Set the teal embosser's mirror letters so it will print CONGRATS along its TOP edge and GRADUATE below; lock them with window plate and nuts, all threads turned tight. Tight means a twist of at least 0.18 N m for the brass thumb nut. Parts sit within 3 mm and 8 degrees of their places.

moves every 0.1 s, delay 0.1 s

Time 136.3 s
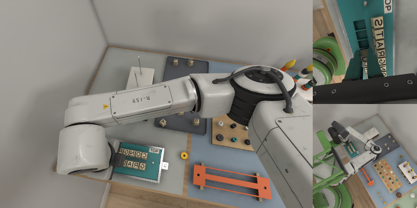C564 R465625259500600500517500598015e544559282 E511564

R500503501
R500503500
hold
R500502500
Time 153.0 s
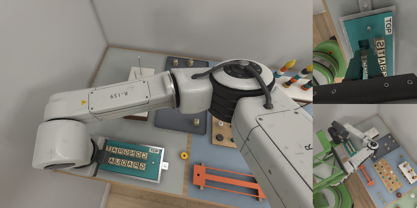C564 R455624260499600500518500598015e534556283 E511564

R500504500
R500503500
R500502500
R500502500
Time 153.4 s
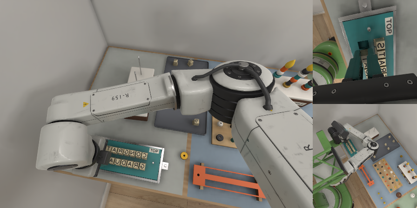C564 R455626260499600500518500598015e534557283 E511564

R500502500
hold
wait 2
R500501500
R500502500500500500510
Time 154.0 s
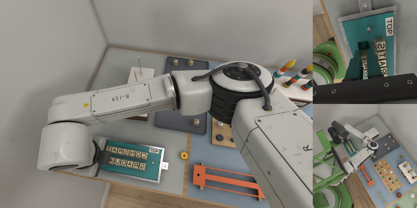C564 R455626261499600500518500598015e534557283 E511564

R500502500500500500509
hold
hold
hold
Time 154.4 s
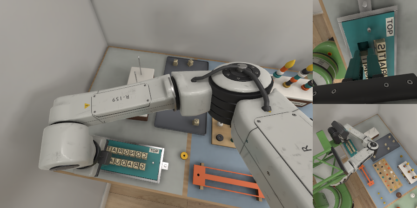C564 R455627261499600500518500598015e534557283 E511564

hold
hold
hold
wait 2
R501489500
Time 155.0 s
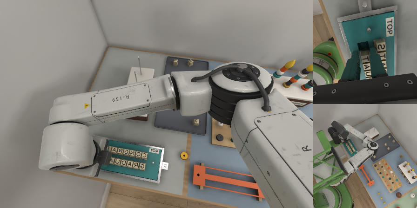C564 R455627261499600500518500598024e534557283 E511564

R503478501
R513471507
R525472514
R540479524e547489503
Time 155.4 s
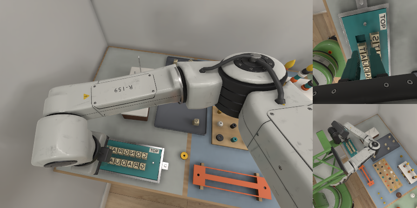C564 R460617264499600501518499598024e540551285 E511564

R550488530500501500500
R555494532500505500500
R553498531499510499500
R548500528499520498500
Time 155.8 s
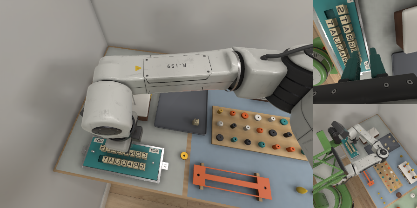C564 R482613277499600500525500597024e565548283 E511564

R541500526499529498500
R535500523499533498500
R531500522499533498500
R527499521499533498500
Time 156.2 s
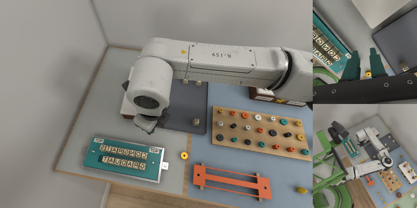C564 R498613287501600499565500576024e579548277 E511564

R524499521498533498500e516508489
R522500521498534498500e513508490
R521500521498534498500
R519500521498533499500
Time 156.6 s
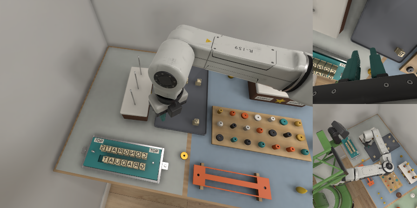C564 R508613296502600495594500535024e585551273 E511564

R518500521498533500500
R517499521498533500500
R515499521498533500500
R513500521498533500500
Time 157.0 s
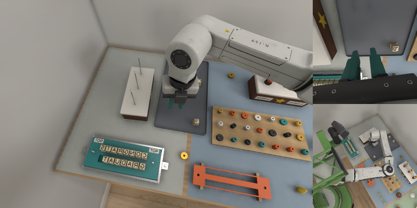C564 R515613305498600491599500486024e588553270 E511564

R513500521498533500500
R512499522498533501500
R512500523498533501500e501508496
R511500524498533501500
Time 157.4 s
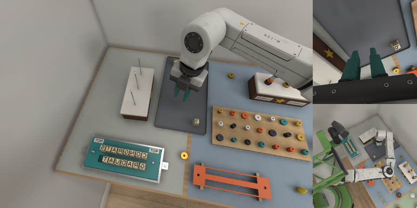C564 R520613315492599490581500441024e589555269 E511564

R510500524499533501500
R509499525499533502500
R509500525499533502500
R508500526500533502500
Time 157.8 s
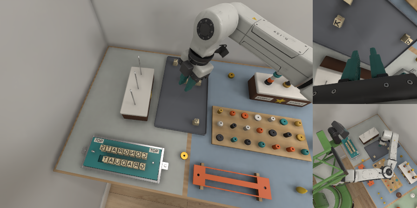C564 R525613325485599493543500410024e589557268 E511564

R508499527500533502500
R508499528500533502500
R508499529500533502500
R508499529501534502500
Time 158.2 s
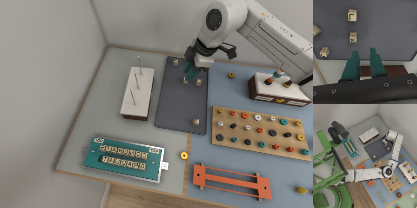C564 R528613337481598501495500400024e587557269 E511564

R510500530501534502500
R510501532501533502500
R511502534502533502500
R512505536502533502500
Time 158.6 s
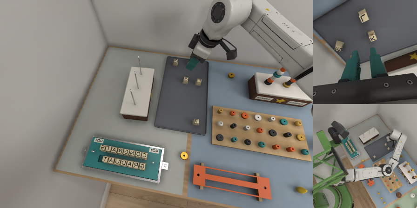C564 R532614351481597512447500415024e584556272 E511564

R512509537502532502500
R510515531502528501500
R508520523502522500500
R505519513502514500500
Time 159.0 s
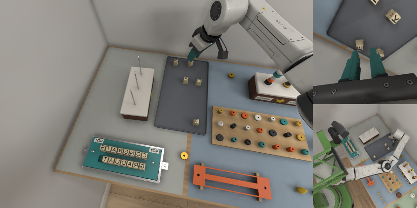C564 R537620364486597520418500443024e576556276 E511564

R502514505501508500500
R501507501
hold
hold
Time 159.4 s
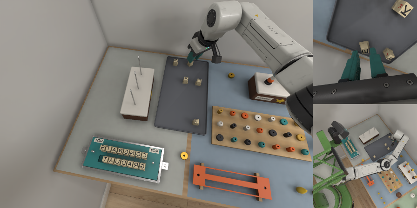C564 R537624366487597522414500449024e574557276 E511564

hold
R499507499
R499514499
R499515499
R500511500
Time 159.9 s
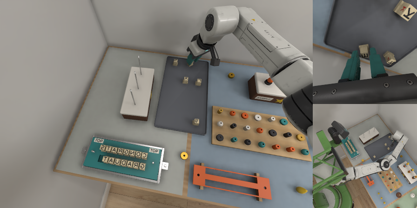C564 R537628365487597522414500449024e573559276 E511564

R500507500
hold
hold
R500499499500500500484
hold
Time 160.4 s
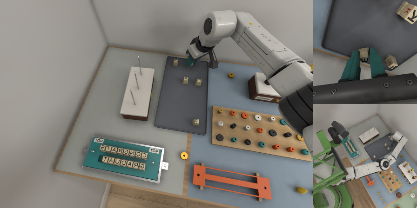C564 R537630365487597522414500449024e573560276 E511564

hold
hold
hold
hold
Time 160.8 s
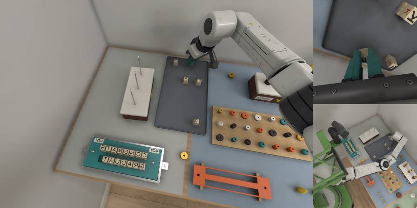C564 R537630365487597522414500449015e573560275 E511564

hold
hold
R500489500
R500477499500499500500
R497464495500493500500
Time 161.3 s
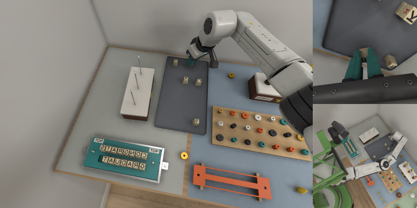C564 R537627365487597522414500449015e574558275 E511564

R491458487500486500500
R481463472500479500500e520497491
R471474458500472500500
R466485451499468500500
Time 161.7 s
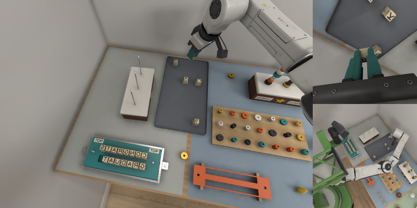C564 R531612357482596519428501430015e583556272 E511564

R466493449499466500500
R467498451499465501500
R469499454499465500500
R471498456499465500500
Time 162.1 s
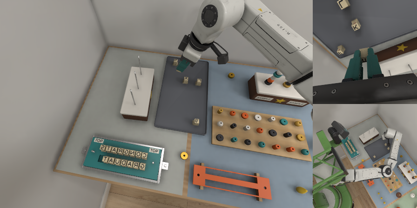C564 R517608336475597509470501405015e586559269 E511564

R472499457499465500500
R473499459499465500500
R474499460499465500500
R476498461500465500500
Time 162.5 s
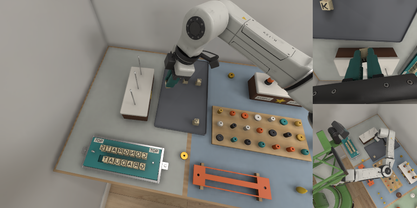C564 R506608319475597495521500402015e584559270 E511564

R477498462500466500500
R477499462499466500500
R477499462499466500500e484501508
R478498463500466500500e481500509
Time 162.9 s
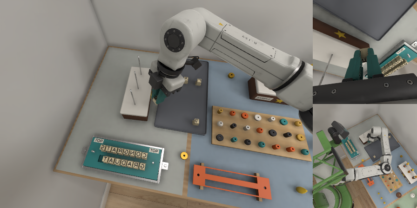C564 R496607302481597483566500425015e578559273 E511564

R478498464500465500500
R478498465499465500500
R479499464499466500500
R479498464500466500500
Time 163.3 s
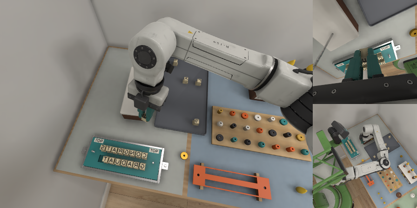C564 R488607289490597476593500462015e571558277 E511564

R478498464500466500500
R477498464500466500500
R478498464500466500500
R477498463500466500500e460496508
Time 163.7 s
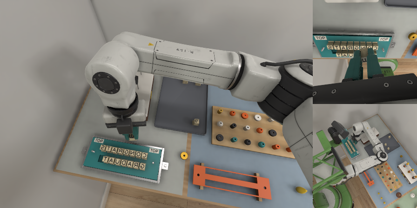C564 R477606271505597475598500518015e555554283 E511564

R476498462500466500500e456490508
R475498460500466500500e452482508
R474498459499467500500e448484504
R471498457499467500500e443491498
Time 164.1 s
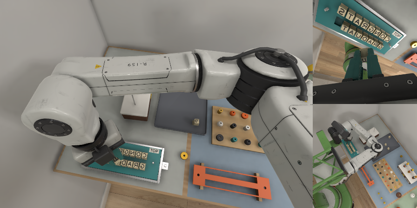C564 R467606255517597481577499564015e534549286 E511564

R470498456500467500500e441495493
R471498459500471501500
R474499465500476501500
R478500478500482500500
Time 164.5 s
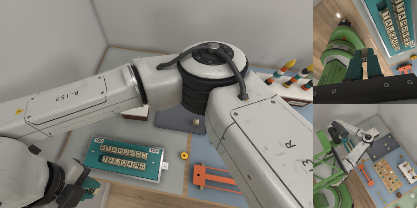C564 R454605237524597490541500591015e511546282 E511564

R483502494500487500500
R491504519500489500500
R499506539500490500500
R505508552500494501500
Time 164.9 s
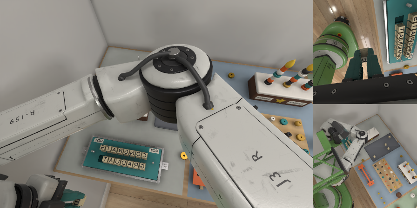C564 R448606239526597495521500598015e507544281 E511564

R506510554
R505515544500500500500
R503522529
R501529514
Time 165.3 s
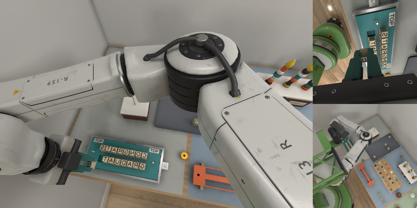C564 R450612259526597495518500598015e514544284 E511564

R499531504
R498525500
R499516500e499512496
R500507500
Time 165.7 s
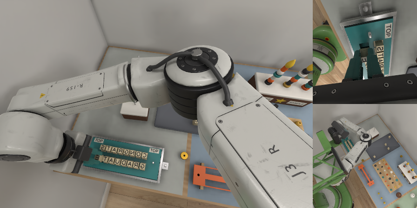C564 R450623261526597495518500598015e514550282 E511564

R500502500
hold
hold
R500501500500500501500
R500502500500500502500
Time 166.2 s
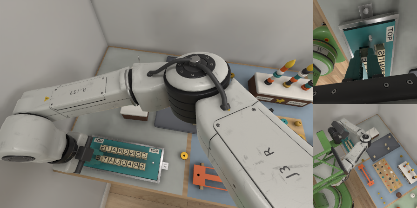C564 R450625261525597496518500598015e514551282 E511564

R500503500500500502500
R500502500
R500502500
R500502500
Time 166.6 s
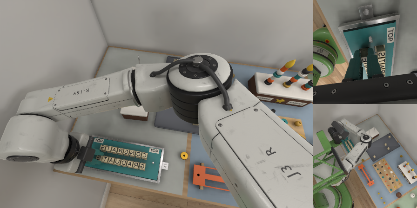C564 R450626261523597496518500598015e515551282 E511564

hold
hold
hold
R500502500
R500504500501500500510
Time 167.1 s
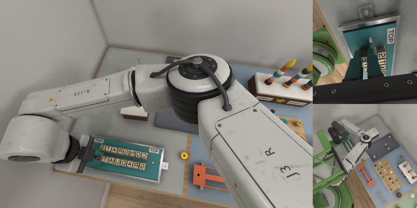C564 R450626261523597496518500598015e515552282 E511564

R500503499501500500509
hold
hold
hold
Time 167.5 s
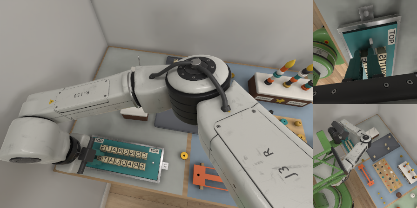C564 R450628261523597496518499598023e515552281 E511564

hold
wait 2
R500489500
R502477501500500500540
R512465503500500501540
